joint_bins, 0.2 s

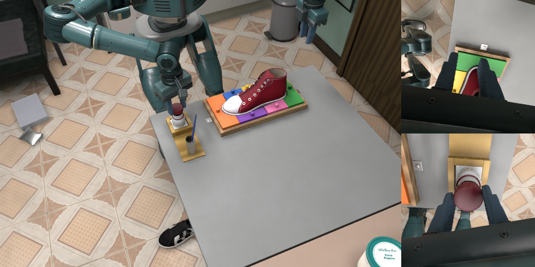R joints 109 34 -116 104 -78 72 -133, 448 -138 829, 0 0 -100, 29 -96 0, 39. L joints 108 72 -95 110 99 -100 -52, 402 351 922, -1 0 -100, 100 -1 -1, 30. Torso joints 270. Base. Camera 1222 -303 1647, -61 19 -77, 36 93 -6

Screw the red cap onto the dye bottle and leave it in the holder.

128 128 128 127 128 128 127 78 128 128 128 128 128 128 128 70 128 128 128 128
